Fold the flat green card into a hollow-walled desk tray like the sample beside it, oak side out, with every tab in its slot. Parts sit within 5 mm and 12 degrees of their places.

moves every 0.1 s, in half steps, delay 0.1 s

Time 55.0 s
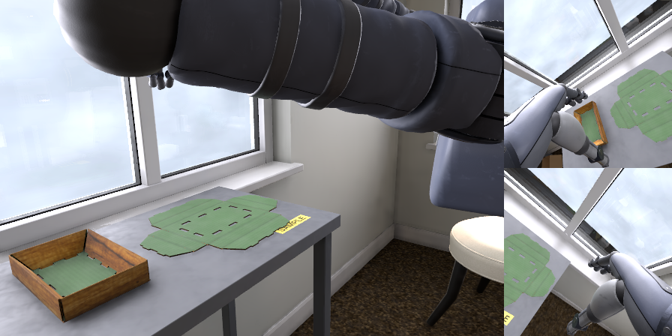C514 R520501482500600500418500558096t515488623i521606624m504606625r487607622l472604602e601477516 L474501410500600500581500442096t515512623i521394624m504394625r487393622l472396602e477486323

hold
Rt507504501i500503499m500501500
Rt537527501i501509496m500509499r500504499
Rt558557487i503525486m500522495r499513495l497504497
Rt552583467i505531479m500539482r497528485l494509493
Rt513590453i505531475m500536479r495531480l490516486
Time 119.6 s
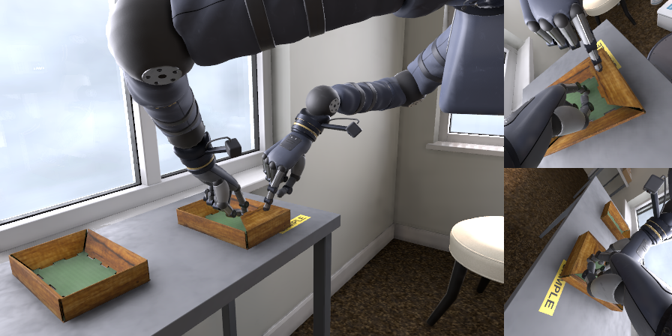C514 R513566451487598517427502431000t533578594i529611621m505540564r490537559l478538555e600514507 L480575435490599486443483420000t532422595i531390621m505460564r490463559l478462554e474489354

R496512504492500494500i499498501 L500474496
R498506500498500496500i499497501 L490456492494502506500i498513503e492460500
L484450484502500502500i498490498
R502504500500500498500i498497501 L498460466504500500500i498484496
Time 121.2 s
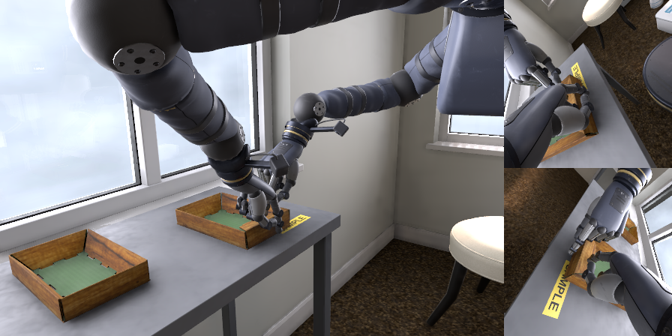C514 R512571451497600506427502432000t533578595i528610621m505540564r490537559l478538555e597514506 L498575419487599499442491419000t532422595i529390621m505460564r490463559l478462554e474486334

R508524494500500490500i501497502 L494500504
R510522490500500492500 L494498506
R514516488500500494500i502496502 L496498504
hold
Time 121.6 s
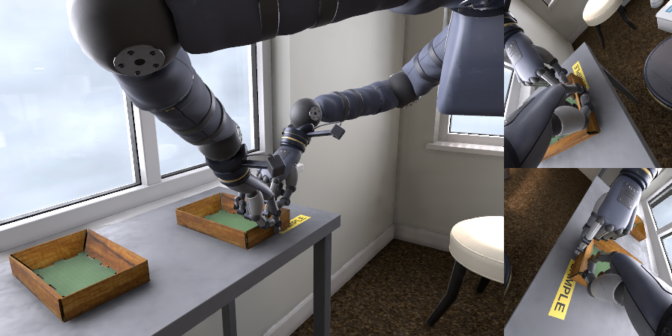C514 R513574450503600504427505432000t533578595i527611622m505540564r490537559l478538555e596515505 L497575420487599499442491419000t532422595i530390621m505460564r490463559l478462554e474486335

R508508494502498496500i503495501 L498500502i498500500
Ri504495501
Ri504496501 L498500502500498498500i497500500
Ri505496501
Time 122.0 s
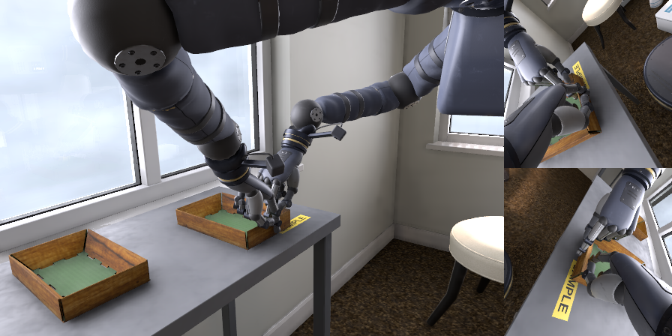C514 R514575450503600504426505433000t533578595i526611621m505540564r490537559l478538555e596516505 L496575420487599499441491419000t532422595i531391621m505460564r490463559l478462554e474486335

L498500502500498500500i496499500
Ri506495501
Li495499500
R504506496 L498498500
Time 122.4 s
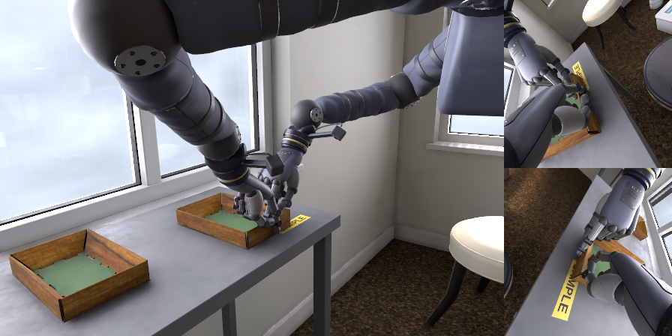C514 R514575450503600504426505433000t533578595i527611621m505540564r490537559l478538555e597516505 L497575420487599498441491419000t532422595i530390622m505460564r490463559l478462554e474486335

R494500506i506494502 L504494490
R484492516 L512490478
R488478520 L510482470500498498500
R500464516500498504500i498502500 L502474464498498496500i501500500e504478462
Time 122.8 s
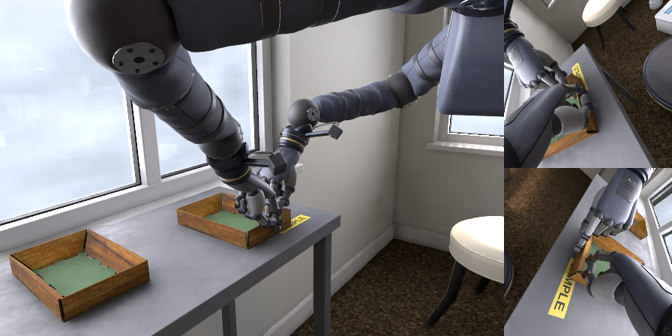C514 R512574452505600504427506432000t533578595i533606622m505540564r490537559l478538555e595515505 L498574418487599499442491419000t532422595i526389621m505460564r490463559l478462554e474485333

R514452514498500510500i496504499 L490462458500500494500i503501500e506468454
R524448512498500514500i496504499 L484454452500500494500e512470440
R530456512498500514500 L476454452502500492500
R536470512498502514500 L474460452502500492500
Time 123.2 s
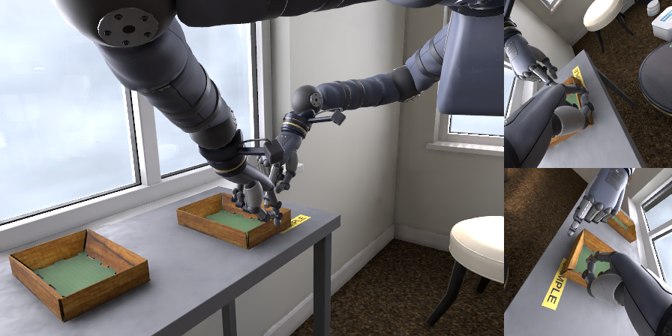C514 R514565455498600503427501432000t533578595i530609622m505540564r490537559l478538555e600511509 L496566410491600499442493419000t532422595i528390621m505460564r490463559l478462554e476480323

R550482508498506512500 L470468450502500492500
R562486504500512514500 L470470452502502492500
R578490501502520514500 L470474452502502492500
R590492497502524512500 L468476450504500492500
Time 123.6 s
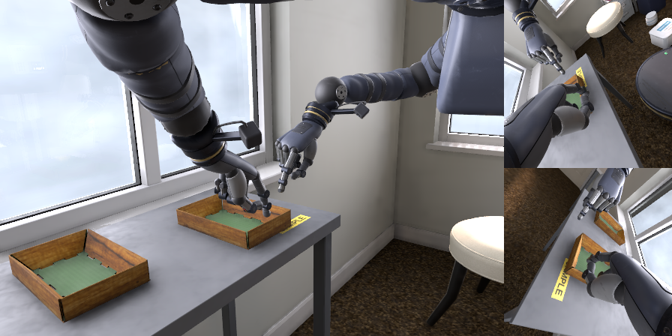C514 R523560457488599503424493435000t533578595i529609622m505540564r490537559l478538555e615509513 L491559399496600501441499419000t532422595i529390621m505460564r490463559l478462554e482477310

R596496493504526512500 L466480450504500492500
R592498491504526510500 L468486454504500492500
R558500492502516506500 L480494472
R520500498502506502500
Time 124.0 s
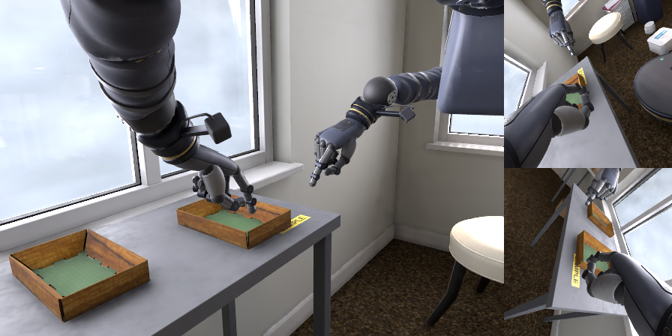C514 R543559456480598508414487450000t533578595i529610622m505540564r490537559l478538555e637508511 L484554389502600504441505419000t532422595i529390621m505460564r490463559l478462554e487476300

hold
hold
hold
hold
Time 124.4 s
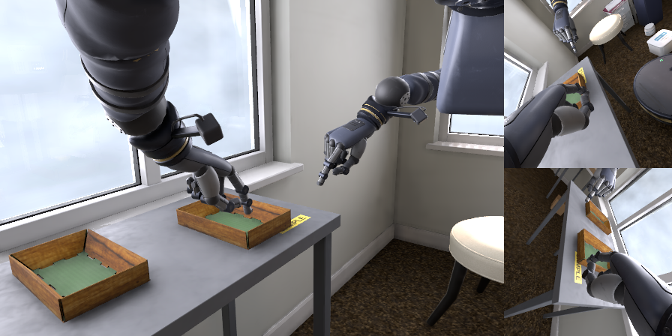C514 R545559456480598509413486453000t533578595i529610622m505540564r490537559l478538555e640508511 L483554388503600504441505419000t532422595i529390621m505460564r490463559l478462554e488476300

R502500498
R502500496 L500500500
R502500496
hold
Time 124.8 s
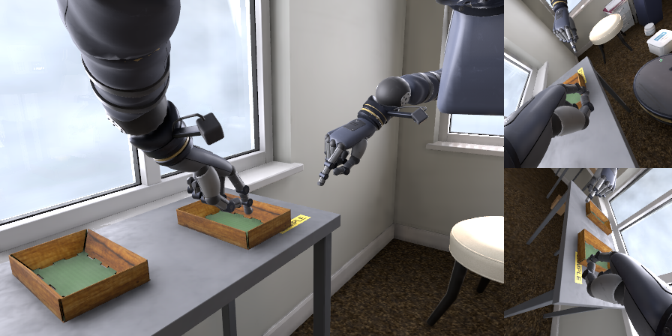C514 R545558455480598509413486452000t533578595i529610622m505540564r490537559l478538555e640508510 L483554388503600504441505419000t532422595i529390621m505460564r490463559l478462554e488476300

hold
hold
hold
hold
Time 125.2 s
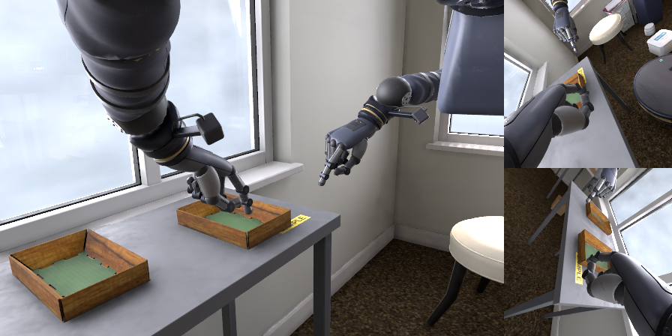C514 R546558455480598509413486452000t533578595i529610622m505540564r490537559l478538555e640508510 L484554388503600504441505419000t532422595i529390621m505460564r490463559l478462554e488476300

hold
hold
hold
hold
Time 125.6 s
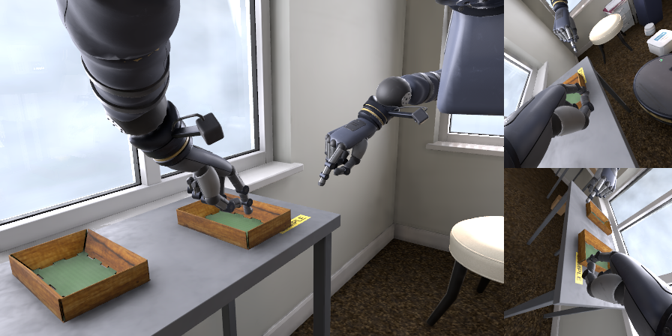C514 R546558455480598509413486452000t533578595i529610622m505540564r490537559l478538555e640508510 L483554388503600504441505419000t532422595i529390621m505460564r490463559l478462554e488476300

done
